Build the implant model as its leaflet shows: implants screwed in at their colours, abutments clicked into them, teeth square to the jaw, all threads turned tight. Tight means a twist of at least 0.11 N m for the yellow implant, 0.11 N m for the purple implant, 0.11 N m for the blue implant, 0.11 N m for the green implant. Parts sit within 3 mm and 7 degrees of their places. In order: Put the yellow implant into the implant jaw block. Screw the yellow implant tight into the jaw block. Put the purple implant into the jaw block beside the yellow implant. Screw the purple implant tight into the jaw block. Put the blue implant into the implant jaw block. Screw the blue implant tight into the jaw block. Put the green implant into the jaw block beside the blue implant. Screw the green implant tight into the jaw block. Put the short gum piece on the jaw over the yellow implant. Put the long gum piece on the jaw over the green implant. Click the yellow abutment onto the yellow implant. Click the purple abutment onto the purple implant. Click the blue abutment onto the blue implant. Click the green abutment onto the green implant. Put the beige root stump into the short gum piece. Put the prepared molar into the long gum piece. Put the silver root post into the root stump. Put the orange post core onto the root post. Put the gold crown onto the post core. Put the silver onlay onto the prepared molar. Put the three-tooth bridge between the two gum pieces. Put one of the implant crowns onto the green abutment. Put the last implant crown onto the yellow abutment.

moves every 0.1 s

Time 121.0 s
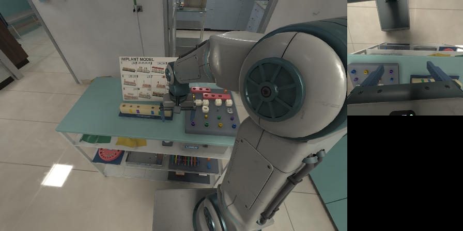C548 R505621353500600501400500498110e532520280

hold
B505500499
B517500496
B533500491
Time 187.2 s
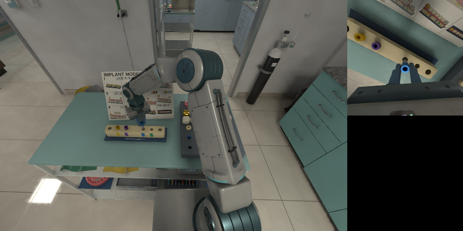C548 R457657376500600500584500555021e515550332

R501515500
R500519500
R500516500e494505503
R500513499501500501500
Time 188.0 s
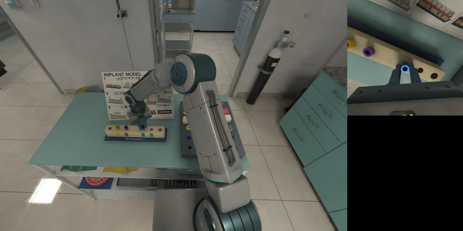C548 R457666376500600500592500540021e511552333

R500501500500553500500
R500501500500559499500
R500501500500561499500
R500501500500561499500
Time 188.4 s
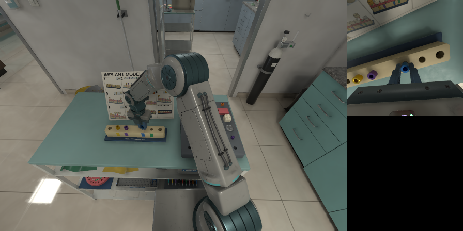C548 R457666376500600500594500466021e506550329

R500501500500561499500
R500501500500561499500e479499486
R500501500499561499500
R500501500499560499500
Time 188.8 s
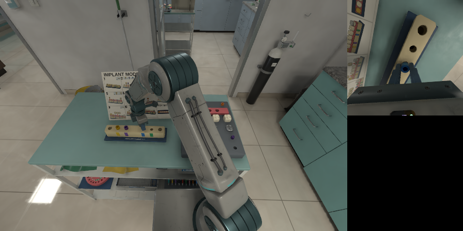C548 R457665376499600501537501407021e499549324

R500501500499560499500
R500501500499560499500
R500501500499561499500
R500501500499561499500e479504487
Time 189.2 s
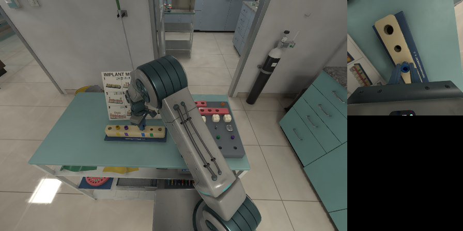C548 R457665376499600500456500410021e492549319

R500501500499560499500
R500501500500560499500
R500501500500560499500
R500501500500561499500
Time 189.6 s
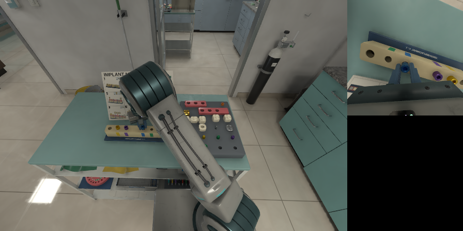C548 R457666375500600500408500462021e485551314

R500501501500561499500
R500501501500560499500
R500501501500560499500
R500501501500560499500e479511487
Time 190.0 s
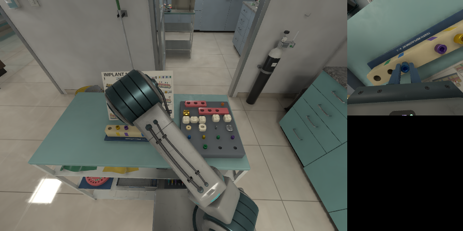C548 R457666376500600500410500543021e478553309

R500501501500561499500
R500501501500560499500
R500501500500560499500
R500501501500560499500
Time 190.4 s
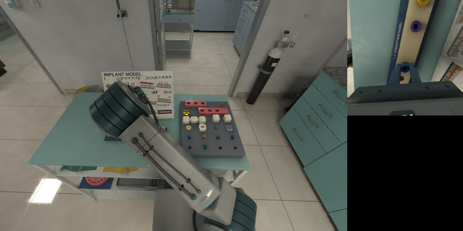C548 R456666375499600500481499598021e471557304

R500501501499561499500
R500501501499561499500e481517489
R500501501500559499500
R500501501500549499500
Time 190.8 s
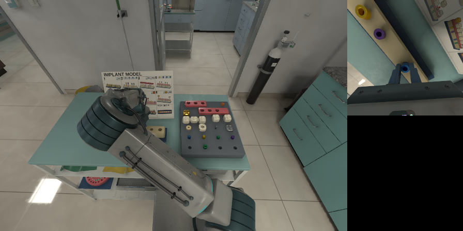C548 R457666375500600500560500580021e464563300

R500501501500537500500
R500501500500521500500
R500501500500509500512
hold
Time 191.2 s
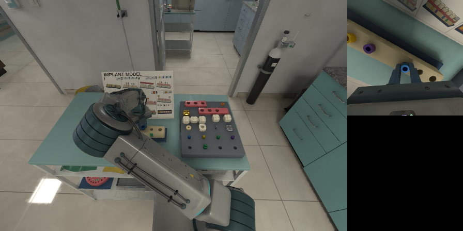C548 R457666375500600500584500555021e462565298

hold
hold
hold
hold
R500500500500487500500
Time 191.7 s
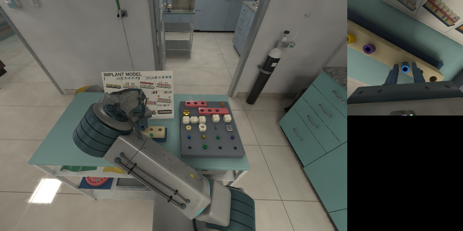C548 R456666375500600500584500555033e462565298

R501500500500473500500
R501499500500457500500
R501499500500447500500e512489508
R500499500500441501500
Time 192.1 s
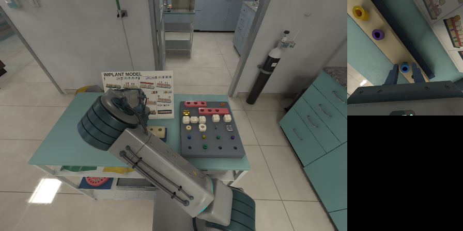C548 R457666375500600500546500589033e466562301

R500500500500440501500
R500500500500440501500
R500500500500440500500
R500500500500439500500e515491511
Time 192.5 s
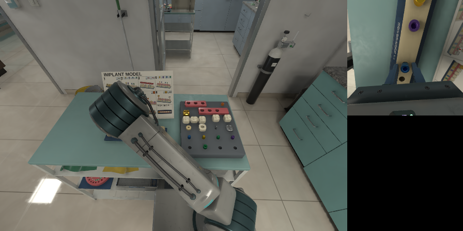C548 R457666375500600500465500594033e473557305

R500499500500439501500
R500500500499440501500
R501499500500440501500
R500500500500440500500
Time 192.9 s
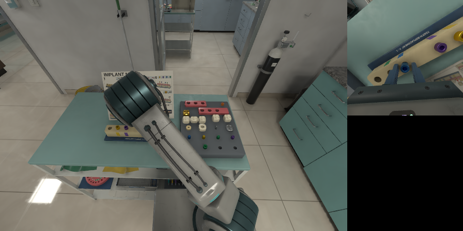C548 R457666376500600500407500537033e479553310

R500499500500440500500e515494510
R500500500500440500500
R501500500499440501500
R501500500499439501500
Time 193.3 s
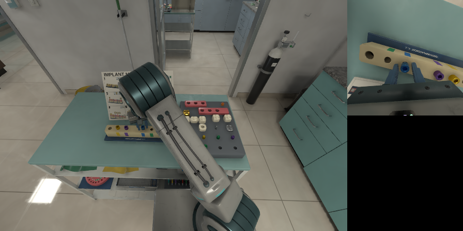C548 R457666376500600500410500456033e486551315

R500500500500439501500
R500500500500440501500e514497510
R500500499500440501500
R500499500500440500500
